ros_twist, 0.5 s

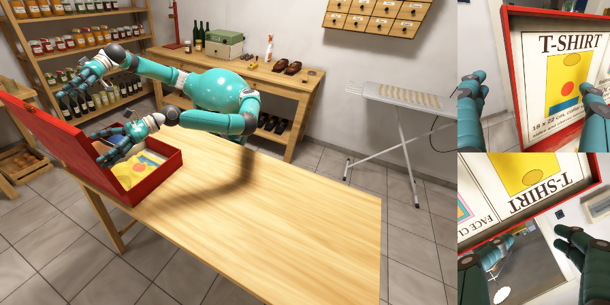R 786 -83 419, 95 16 -25, -5 91 41, 56, tips 0 -37 146, 12 36 146, -12 36 147. L 828 75 302, 89 -42 -19, -43 -90 0, 126, tips 0 75 145, 12 -74 146, -12 -74 147. Base. Camera 1081 647 714, -69 -36 -63, -50 86 5

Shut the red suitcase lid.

right_twist: {linear: {x: -0.058, y: -0.001, z: -0.003}, angular: {x: 0.07, y: 0.07, z: -0.05}}
right_gripper: {position: 0.057}
right_thumb: {thumb_x: 0.000, thumb_y: 0.000, thumb_z: 0.000}
right_index: {index_x: 0.000, index_y: 0.000, index_z: 0.000}
right_middle: {middle_x: 0.000, middle_y: 0.000, middle_z: 0.000}
left_twist: {linear: {x: 0.071, y: -0.022, z: -0.007}, angular: {x: -0.01, y: -0.01, z: 0.01}}
left_gripper: {position: 0.126}
left_thumb: {thumb_x: 0.000, thumb_y: 0.000, thumb_z: 0.000}
left_index: {index_x: 0.000, index_y: 0.000, index_z: 0.000}
left_middle: {middle_x: 0.000, middle_y: 0.000, middle_z: 0.000}
cmd_vel: {linear: {x: 0.000, y: 0.000}, angular: {z: 0.000}}
